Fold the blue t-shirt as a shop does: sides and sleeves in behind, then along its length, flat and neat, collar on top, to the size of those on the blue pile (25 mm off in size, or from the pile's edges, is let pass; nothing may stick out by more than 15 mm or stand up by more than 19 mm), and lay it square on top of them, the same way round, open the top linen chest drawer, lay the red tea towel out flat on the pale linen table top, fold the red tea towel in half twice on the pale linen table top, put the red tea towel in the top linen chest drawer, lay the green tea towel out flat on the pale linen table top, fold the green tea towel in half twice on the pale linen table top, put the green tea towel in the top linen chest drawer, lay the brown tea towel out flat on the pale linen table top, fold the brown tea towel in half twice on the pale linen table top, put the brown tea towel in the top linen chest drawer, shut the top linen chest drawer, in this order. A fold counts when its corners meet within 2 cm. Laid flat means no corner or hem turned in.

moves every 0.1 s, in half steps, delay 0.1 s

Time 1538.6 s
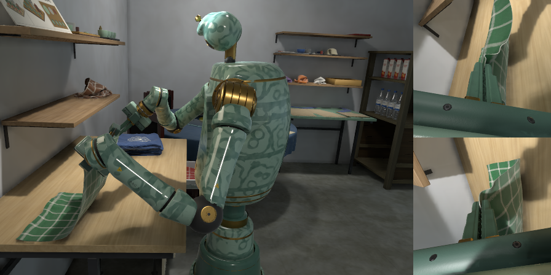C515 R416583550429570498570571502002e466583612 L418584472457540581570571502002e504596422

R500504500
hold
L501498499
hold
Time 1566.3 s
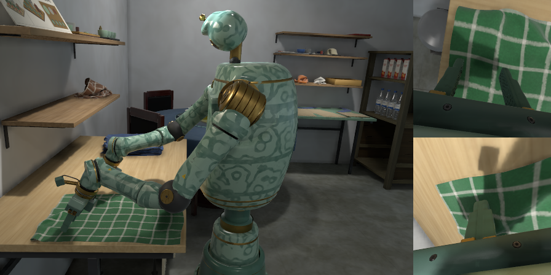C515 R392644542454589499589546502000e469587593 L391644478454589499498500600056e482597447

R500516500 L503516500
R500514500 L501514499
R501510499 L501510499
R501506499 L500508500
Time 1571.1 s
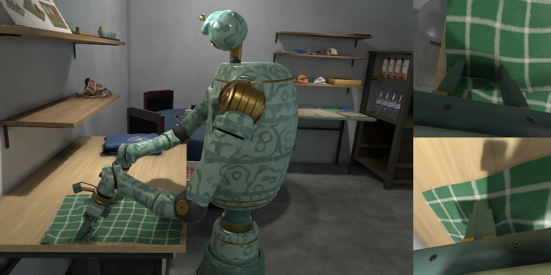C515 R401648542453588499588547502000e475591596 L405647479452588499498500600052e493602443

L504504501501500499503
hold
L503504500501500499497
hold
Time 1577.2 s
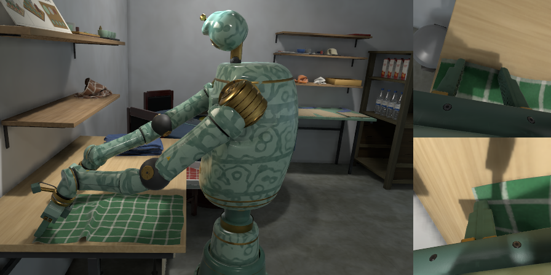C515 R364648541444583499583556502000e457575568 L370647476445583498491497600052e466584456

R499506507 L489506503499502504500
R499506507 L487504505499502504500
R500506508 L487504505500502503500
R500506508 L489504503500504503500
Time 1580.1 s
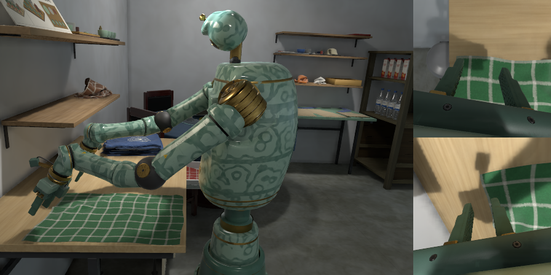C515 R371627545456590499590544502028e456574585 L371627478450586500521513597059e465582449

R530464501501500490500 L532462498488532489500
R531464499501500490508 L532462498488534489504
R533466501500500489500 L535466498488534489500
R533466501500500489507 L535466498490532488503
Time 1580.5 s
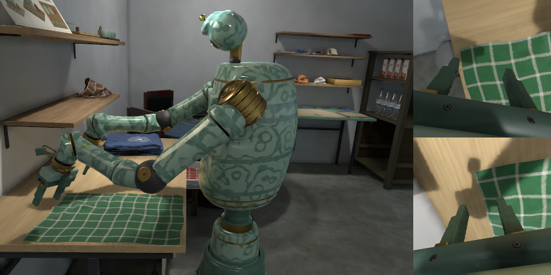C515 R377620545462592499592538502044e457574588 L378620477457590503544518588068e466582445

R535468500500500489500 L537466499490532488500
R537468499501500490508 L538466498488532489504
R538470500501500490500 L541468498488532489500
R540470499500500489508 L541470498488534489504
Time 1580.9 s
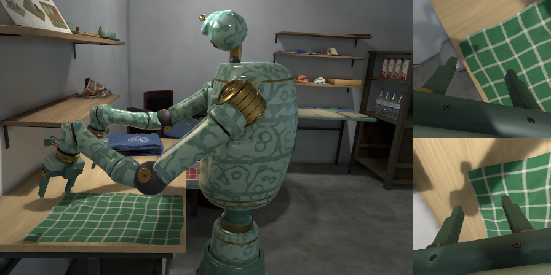C515 R385613545468595499595532502059e457573591 L385613477465593505565521573075e466582442

R541472500500500489500 L542472499488534489500
R541474500500500489508 L544474497488532489504
R542476499500500489500 L545476496490532488500
R545476499501500487507 L545478496488532486504
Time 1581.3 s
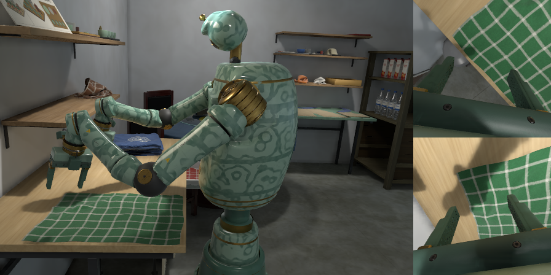C515 R393607545475597499597525502075e457572594 L394607476473596505582521554083e466581440

R547480500503500489500 L547478497487532488500
R547482500501500490508 L547480497488532489503e492478468
R548484499500500489500 L547482497488532489500e489468454
R545486499500500489500 L548486496490530488500e489462451
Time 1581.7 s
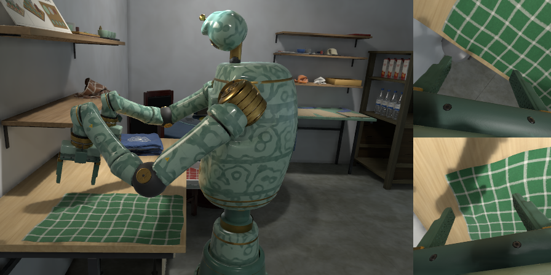C515 R402603545482598500598518503090e457570598 L404602476481598502593517531090e465578433

R530492501 L532492498494520492500e491474469
hold
R503500500
hold
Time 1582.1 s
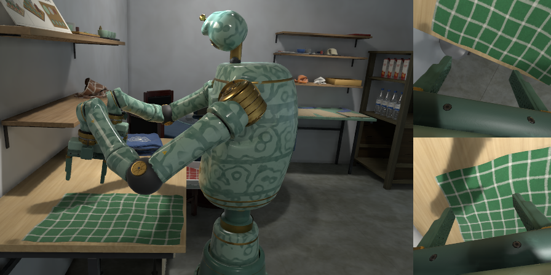C515 R407601545485599500599515502090e457569600 L409601476486599500597514519090e464575429

hold
hold
R501498499
L499498501
R501498499
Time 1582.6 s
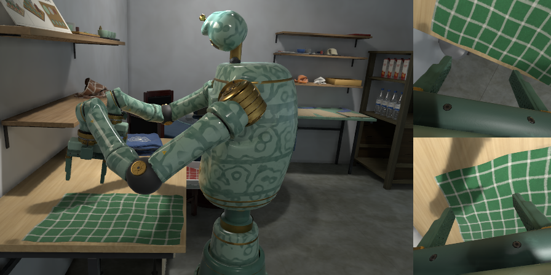C515 R407601545486599500599514502090e457569600 L409601476486599500597514519090e464574430

hold
hold
B497500500
B487501500
B473501500
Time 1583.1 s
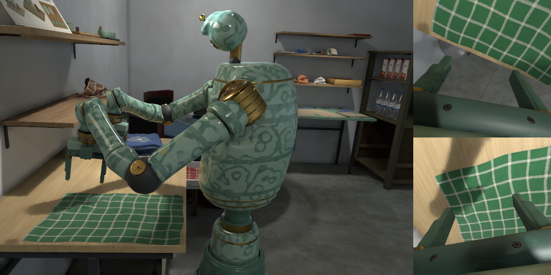C515 R408601545486599500599514502090e459569599 L409601476486599500597514519090e466574430

R510494498500500500500 B460502500
L510494501 B449502500
B442502500
B439502501
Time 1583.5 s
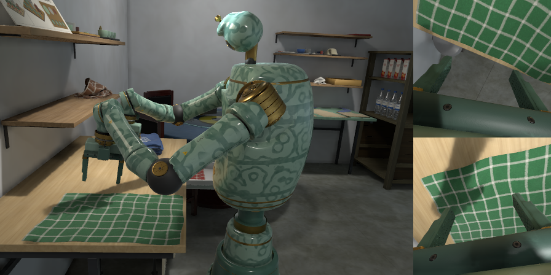C515 R427601544486599500599514502090e479569599 L428601475486599500597514519090e487574429

R500500500 B439503501
B444503500
B452502500
B462501500
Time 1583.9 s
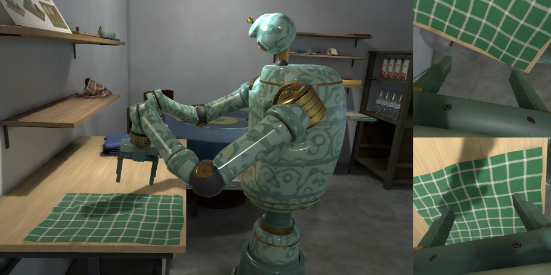C515 R452601544486599500599514503090e503569598 L453601475486599500597514519090e510574429

B476501500
B489501500
hold
hold
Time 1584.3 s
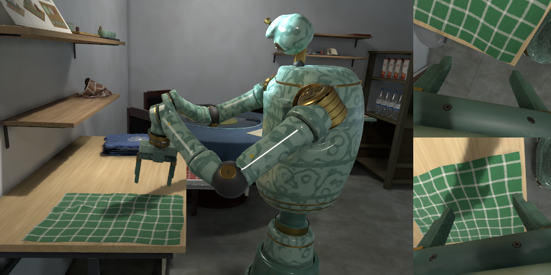C515 R460601543486599500599514503090e509569598 L462601475486599500597514519090e517574429

hold
hold
hold
hold
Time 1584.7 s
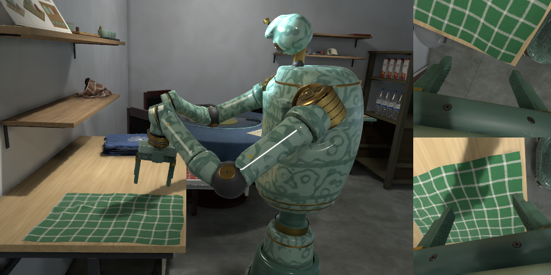C515 R460601544486599500599514503090e509569598 L462601475486599500597514519090e517574429

hold
hold
R500502500 L501502501
R494524500500500497500 L496524504500504497500e500504503
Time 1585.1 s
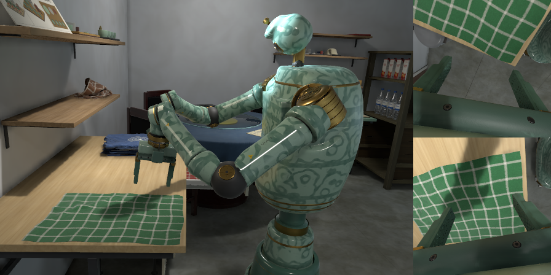C515 R460601544486599500599514503090e509569598 L461601475486599500597514519090e517575429

R492548500500500494500 L489548506500506494500e503512511
R489558500500500494500 L487558507500508494500
R489556500501500496500 L489558509500508494500
R492556500501500496500 L492556509500508494500
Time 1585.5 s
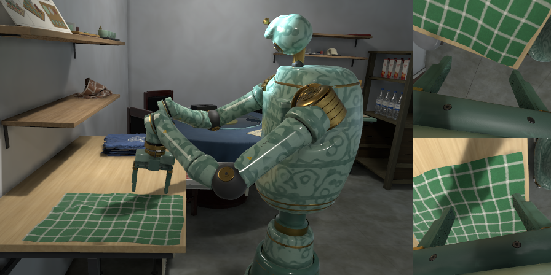C515 R458611543490600500599510503090e511575594 L459611476490599500598510515090e518578433

R492556500500500494500 L492556506500508494500
R492554500500500494500 L492554506498508496500
R493552502500502494500 L493552504498508496500
R497552500 L496552504500508494500
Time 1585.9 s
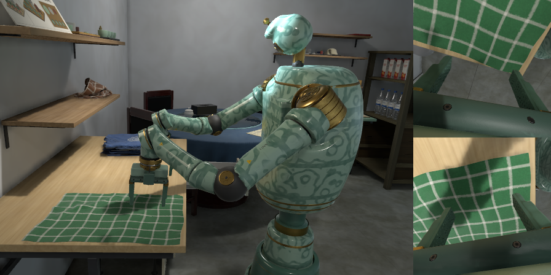C515 R456623544495600500600505503090e512578590 L457623477495600500599505509090e518581438

R497548500500500497500 L499550504500508494500e508514527
R499548499500500494500 L500548503500508494500e508514527
R500548500500500494500 L500548503501506496500
R500548500 L500550500
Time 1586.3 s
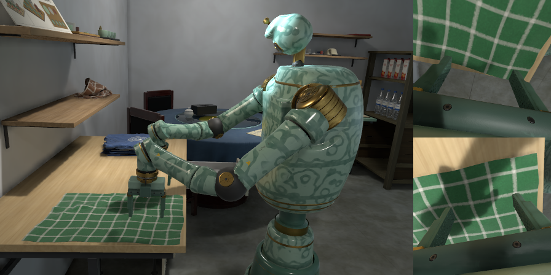C515 R455634544499600500600501502090e513580587 L457634478500600500600500503090e519583443

R500548500 L500550500500502500500
R500544500 L500544500
R500538500 L501536501
R500528500 L501526501
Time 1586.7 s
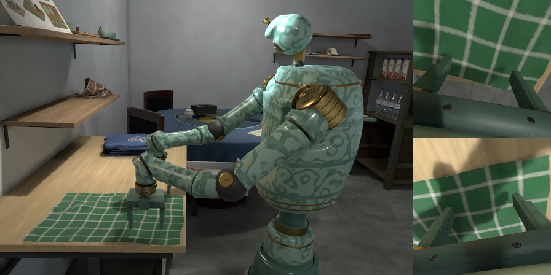C515 R455644544500600500600500502090e515582584 L456644478500600500600500502090e520584445

R500518500 L501518499
R501514501 L500512500
R501512499 L500510500
R501508499 L501506501
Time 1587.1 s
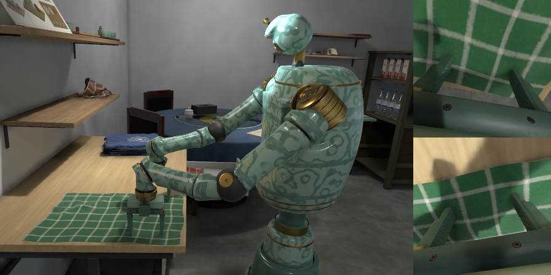C515 R455648544500600500600500502090e515583583 L456648478500600500600500502090e520585446

R500504500 L503504500
L501502499
hold
hold
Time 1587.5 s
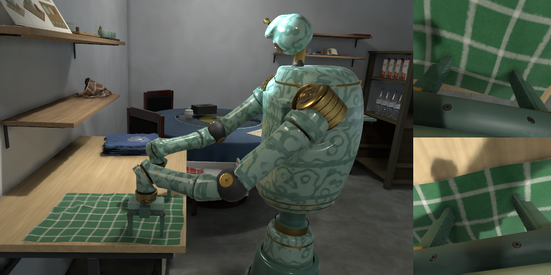C515 R455649543500600500600500502090e515583582 L457649478500600500600500502090e520585446

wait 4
L500502500
hold
hold
R501502501 L503502500
R503502500 L503504500
R507502501 L508504500
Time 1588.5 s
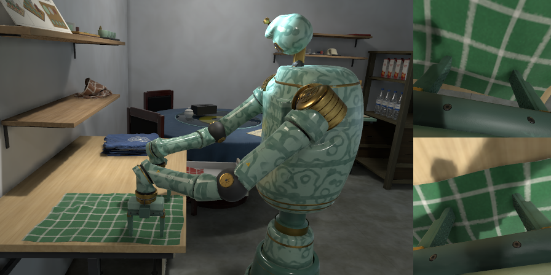C515 R455649543500600500600500502090e515583583 L457649478500600500600500502089e520585446

R513502501 L514504500
R516502501 L517504500
R517502502 L518504501
R517502502 L517504502
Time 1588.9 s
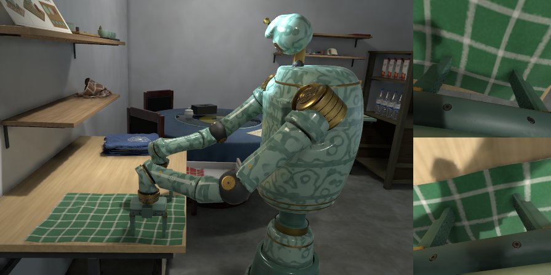C515 R458649544500600500600500502090e517584585 L459649478500600500600500502089e522587444

R516502501 L516504501
R516502501 L517504500
R514504502 L517504500
R516504501 L518504501
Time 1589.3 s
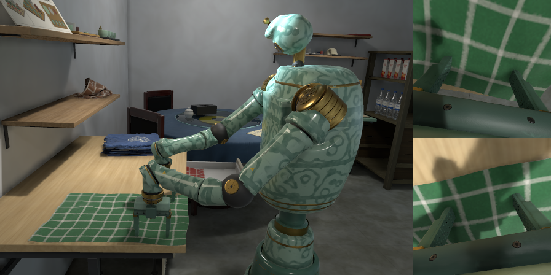C515 R461649544500600500600500502089e518586587 L462649478500600500600500502089e524588442

R516502501 L518504501
R516502501 L516504501
R516502501 L516504501
R517502502 L517504500
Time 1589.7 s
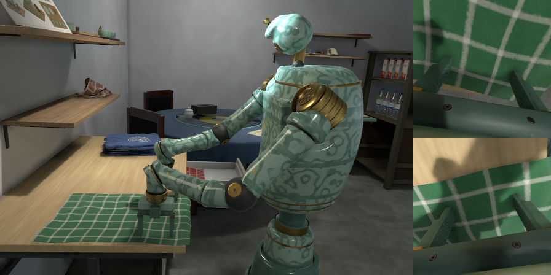C515 R464649544500600500600500502089e520587589 L465649479500600500600500502089e527590441

R517502502 L517504500
hold
hold
L503504500
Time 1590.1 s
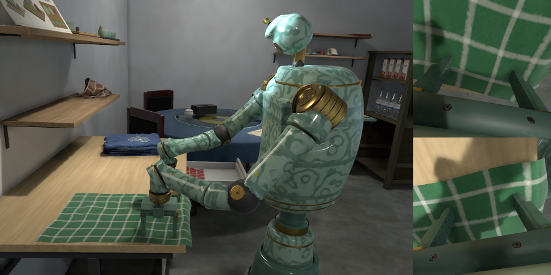C515 R466649544500600500600500502090e521588590 L467649479500600500600500502089e528591440

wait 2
R500492500 L503494500
R501482501 L503484500
R501474501 L500476500
R503472500500500503497 L500474500499500501497
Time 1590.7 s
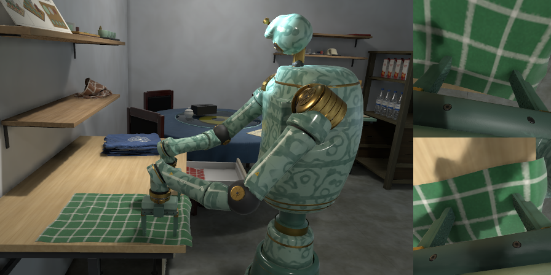C515 R466647544500600500600500502090e521587591 L468647479500600500600500502090e528591439

R501472501500500511500 L501472499499500510500
R504470504499500518500 L504470496499500521500
R513466507499500524500 L513468493501500525500
R520464508499500527496 L520466491501500525496
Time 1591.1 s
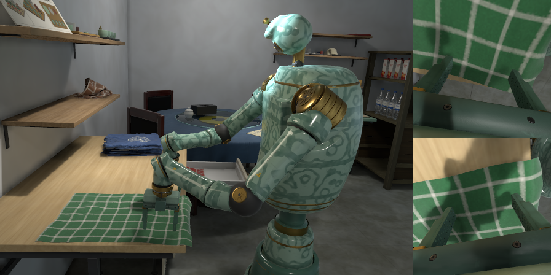C515 R466640545490599500599510502087e524588597 L468641478490599499599510502087e532592434

R526468511501500525500 L527468489499500524500
R530472512499500524497 L531472488498498526497
R533478512499500524500 L532478486499498527500
R536484512501500525497 L534484488499500527497
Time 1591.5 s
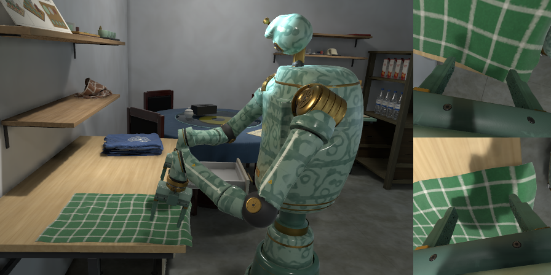C515 R472634547471596499596529502080e531589606 L474634476471596499596529502080e541594425

R539492512499500530500 L538492489499500527500
R544496512498500531497 L544498489499500530500
R551500513499502533500 L551502487499500533500
R560502513499502533497 L558502489498500534494
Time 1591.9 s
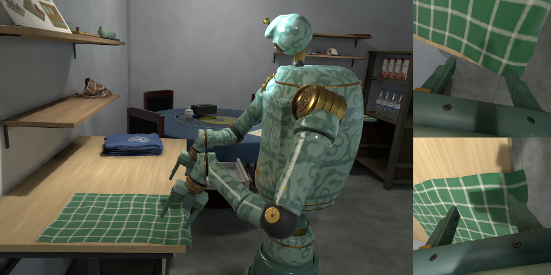C515 R480632550451587499587549502074e543591615 L482632474451587499587549502077e554596416

R560502513499500533500 L558504489498500534500
R555504511499500533497 L554504490499500533497
R543506507501500534500 L544506492499500533500
R530506506501500531500 L530506495499500533500
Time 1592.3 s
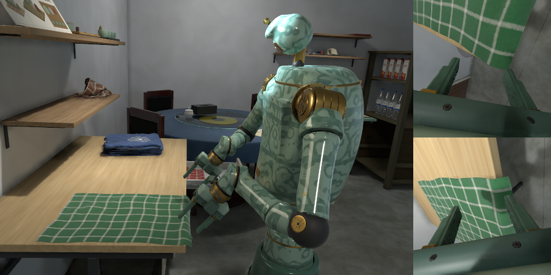C515 R492633552431573498573569501068e556592621 L494633471432573498573568502068e568594409

R517510502501500528500 L516510498498500528500
R507516501499500524500 L507516498498500526500
R503522500499500521500 L503522497498500523500
R501530501499500521497 L503528497499500521497
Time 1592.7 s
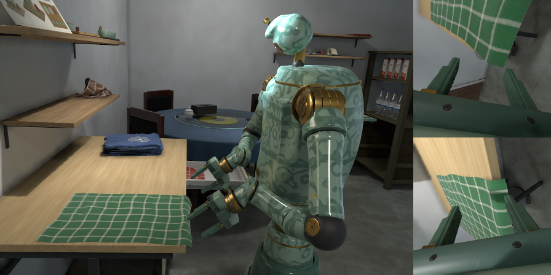C515 R495635553418558498558582501068e561593622 L497636471418558498558582501068e573594408

R503536500499500521500 L503536500499500521500
R503540500499500521500 L501540501499500521500
R500544500501500520500 L500544500499500521500
R500544500501500520500 L500542500501502520500
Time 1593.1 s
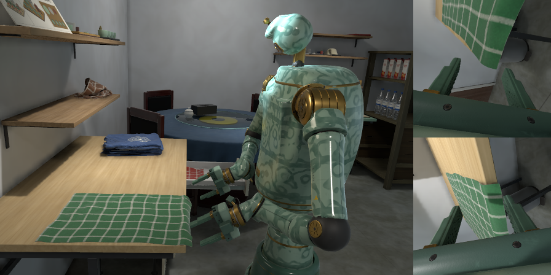C515 R496643553410544498544590501065e564595619 L497643471410544497544590501065e575597411

R500528500 L501528501500502511500
hold
R500500500500500500500
L501498499500500500500
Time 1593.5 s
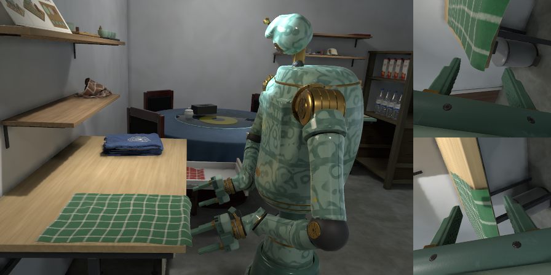C515 R496648553407538498538593501065e565597617 L498648471407538498538593501065e576598413

hold
L499500499
R500500500
R490502499e487500499 L490500502
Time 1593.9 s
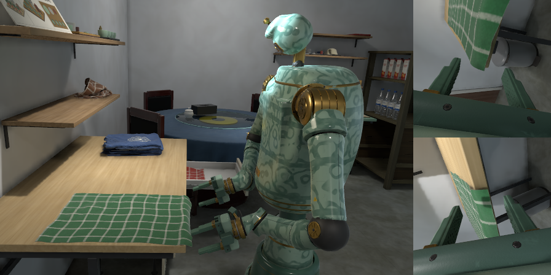C515 R496648553407538498538593501065e565597617 L497648471407537498537593501065e576598413

R479504499500500500497e480500495 L482502502500500500497
R472504501 L476502502
R472504501 L476502502
R473504499 L476502502
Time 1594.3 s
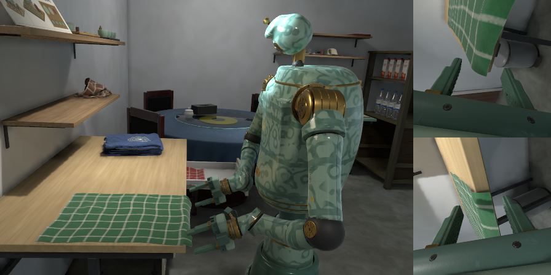C515 R490649553407537498537593501062e561597616 L493649471407537498537593500062e573598414

R476504499500500500494 L476502502500500500494
R482498499 L484498502
R492492500500500500494 L494494500500500500494e489498497
R497490500 L497492500
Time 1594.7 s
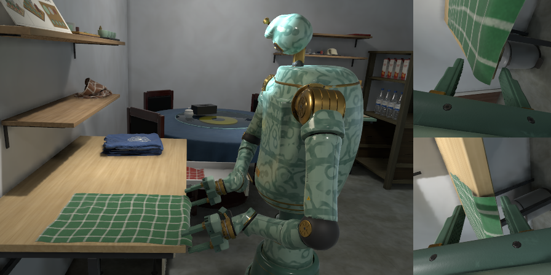C515 R486649552407537498537593501050e559597615 L490649472407537498537593500050e571599415

R497490500500500500493 L496492499500500500493
R497492500 L499494499
R501494501500500500493 L500494500500500500493
R503494500 L503494500
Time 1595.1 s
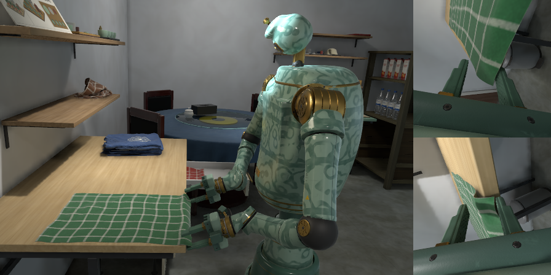C515 R486647552407537498537593501036e559597616 L489647472407537498537593501036e570598414

R503494500500500500492 L504494501500500500492
R503494500 L503496500
R503496500500500500493 L503496500500500500493
R503500500 L503500500
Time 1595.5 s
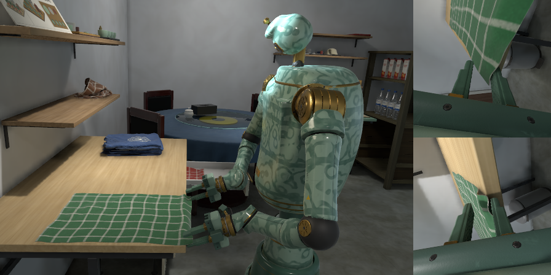C515 R487646552407538498538593501021e559596616 L490647472407538498538593500021e571598413

R504504501500500500492 L503502500500500500492
R504506501 L504504501
R503504500500500500496 L504506501500500500496
R504504498 L503506500
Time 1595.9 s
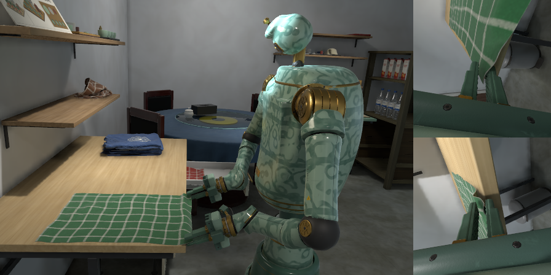C515 R487647553407538498538593501007e559597616 L490648472407538498538593501007e571598414

R504506498500500500493 L503506500500500500493
R503506500 L504506498
R503506500 L506508500
L506508500
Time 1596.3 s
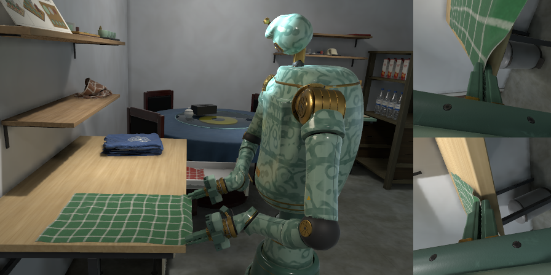C515 R488649552407538498538593501002e560597615 L490648472407536498536593500002e571598414

R500500500
hold
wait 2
R497494500 L497504500
R494488497500500497500 L492498500501500493500
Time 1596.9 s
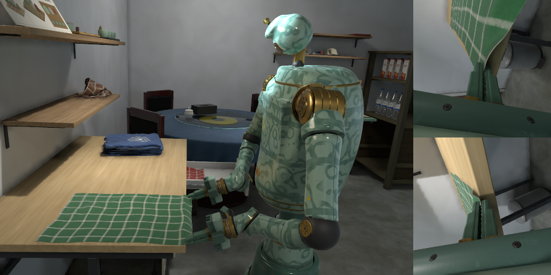C515 R488649553407538498538593501002e560597615 L491648472407536498536593500002e571598414

R490484499500500494500 L486490500501500490500
R487482499500500494500 L482484499501500493500
R483478500501500493500 L473476499500500494500
R479474499500500489500 L465468500500500494500
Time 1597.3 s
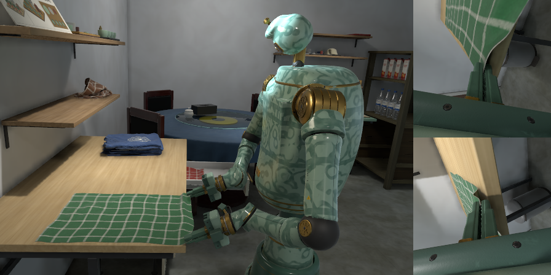C515 R486645552409541498541591500002e558596617 L489646472410543498543590501002e570598413

R473472499500500486500e472486509 L458464498500500492500
R467468499501500487500 L466466498501500487500
R467464499501500487500 L469462498501500487500
R467462499501500487500 L467462499501500487500
